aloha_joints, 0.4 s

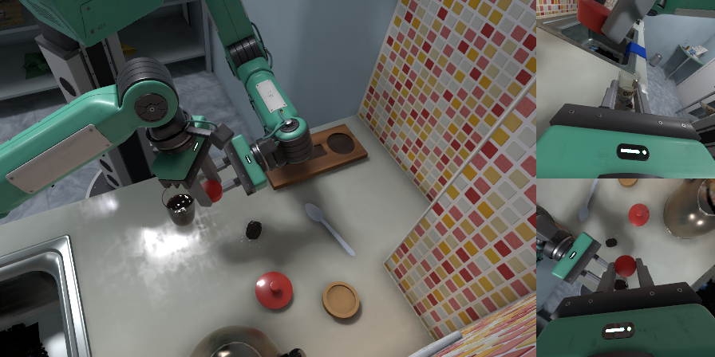R joints 52 49 -46 121 -118 97 -144, 557 -238 227, 32 11 -94, 33 -94 0, 37. L joints 36 -5 -39 72 -88 84 -58, 502 -203 147, -49 -83 -25, -86 42 28, 29. Torso joints 736. Base. Camera 809 -491 755, -28 51 -81, 83 56 7
[0.629, -0.091, -0.681, 1.261, -1.534, 1.472, -1.006, 0.27, 0.899, 0.860, -0.801, 2.110, -2.061, 1.690, -2.505, 0.33, 0.736, 0.000, 0.000, 0.000]

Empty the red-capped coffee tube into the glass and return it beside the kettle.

[0.694, -0.114, -0.654, 1.148, -1.530, 1.444, -1.318, 0.01, 0.901, 0.822, -0.828, 2.142, -2.089, 1.711, -2.448, 0.01, 0.736, 0.000, 0.000, 0.000]
